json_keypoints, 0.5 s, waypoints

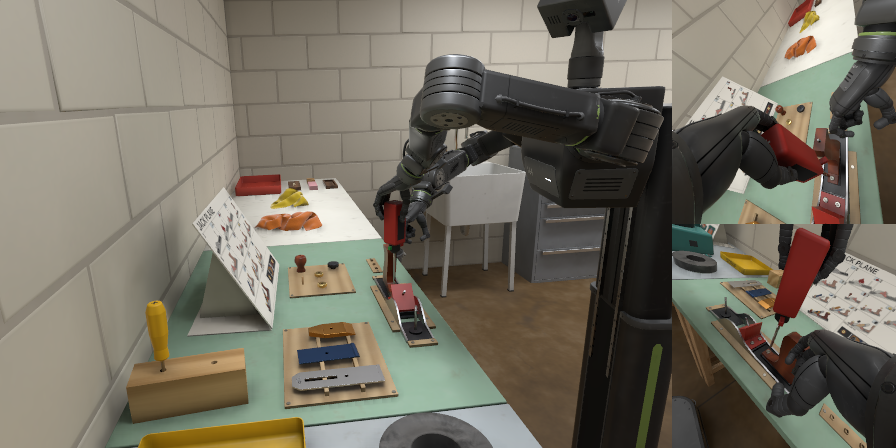R 380 -161 971, -18 29 -94, 84 54 0, 18, tips 14 18 90, 14 61 92, 5 37 62, -8 34 56, -18 33 50. L 442 -74 1072, -2 -5 -100, -79 61 -2, 35, tips 5 -14 104, 18 -61 105, 5 -63 105, -11 -62 103, -24 -58 92. Base. Camera 483 1016 1357, 10 -96 -27, -100 -9 -3
{"right": {"points": [402.6, -195.4, 1083.8, 364.4, -171.0, 971.1, 396.4, -150.7, 971.0], "thumb": [13.8, 18.4, 90.4], "index": [14.0, 61.1, 91.6], "middle": [5.2, 36.6, 62.4], "ring": [-8.4, 33.8, 55.6], "little": [-18.1, 32.8, 50.0]}, "left": {"points": [444.4, -68.1, 1192.3, 420.2, -57.7, 1072.0, 464.0, -91.2, 1072.9], "thumb": [5.3, -14.5, 103.6], "index": [17.7, -61.4, 105.2], "middle": [4.8, -63.3, 105.5], "ring": [-11.3, -61.6, 102.8], "little": [-23.5, -58.1, 91.5]}, "base": [0.0, 0.0, 0.000]}

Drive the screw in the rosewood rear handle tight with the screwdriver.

{"right": {"points": [402.4, -195.4, 1083.9, 364.2, -171.0, 971.2, 396.3, -150.6, 971.1], "thumb": [13.8, 18.3, 90.3], "index": [13.1, 60.6, 91.6], "middle": [5.1, 36.3, 62.1], "ring": [-8.0, 33.5, 54.5], "little": [-18.0, 32.8, 50.1]}, "left": {"points": [444.1, -68.7, 1178.9, 426.0, -61.3, 1058.8, 458.1, -85.9, 1059.3], "thumb": [12.3, -57.5, 85.6], "index": [17.1, -37.2, 96.2], "middle": [3.8, -48.6, 100.8], "ring": [-9.3, -54.6, 101.8], "little": [-23.5, -58.0, 91.5]}, "base": [-0.1, -0.1, 0.000]}
